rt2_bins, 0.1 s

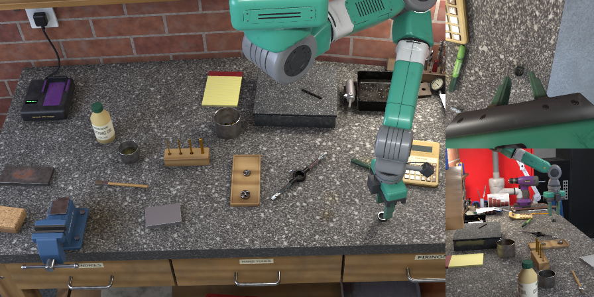R 240 -94 49, 0 1 -100, 23 -97 -1, 38. Base. Camera -16 -1108 1372, -8 68 -73, 100 3 -8

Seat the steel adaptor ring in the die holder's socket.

0 128 128 127 128 128 128 167 128 128 128
